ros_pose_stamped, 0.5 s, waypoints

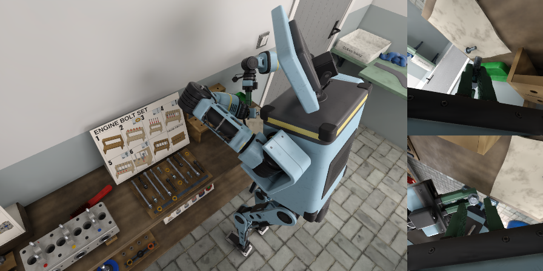R 364 -135 165, -49 42 -76, 20 -80 -57, 30. L 331 -105 125, 12 -72 -69, 85 43 -30, 10. Base. Camera -86 753 1002, 42 -50 -76, -71 -70 7
right_pose: {position: {x: 0.3638, y: -0.1348, z: 0.1651}, orientation: {x: -0.923, y: -0.173, z: 0.215, w: 0.268}}
right_gripper: {position: 0.0305}
left_pose: {position: {x: 0.3310, y: -0.1052, z: 0.1246}, orientation: {x: 0.430, y: 0.811, z: -0.315, w: 0.241}}
left_gripper: {position: 0.0105}
base: {forward: 0.0000, left: 0.0000, turn_left: 0.000}

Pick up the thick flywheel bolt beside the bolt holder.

right_pose: {position: {x: 0.3450, y: -0.1198, z: 0.1450}, orientation: {x: -0.923, y: -0.173, z: 0.215, w: 0.268}}
left_pose: {position: {x: 0.3302, y: -0.1054, z: 0.1245}, orientation: {x: 0.428, y: 0.812, z: -0.315, w: 0.241}}
left_gripper: {position: 0.0000}
base: {forward: 0.0000, left: 0.0002, turn_left: 0.000}
